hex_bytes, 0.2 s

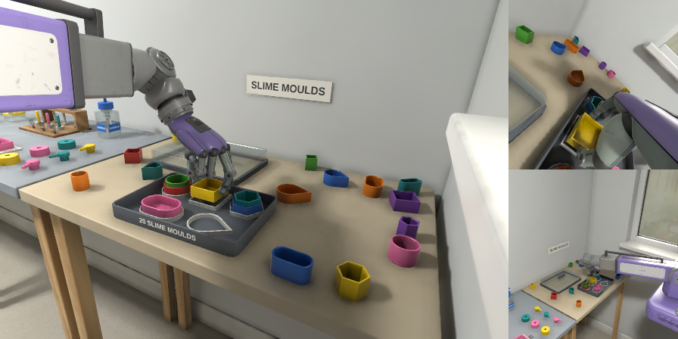R -77 249 545, 0 100 0, 90 0 -43, 50, tips 16 14 122, 23 80 123, 6 79 123, -8 28 67, -17 31 59. Base. Camera 293, 1 37 93, 100 -3 0

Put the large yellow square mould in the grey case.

7FB7FC83181884A7E49EC8017F180D80080080080081180C8008008008028047F2800800800
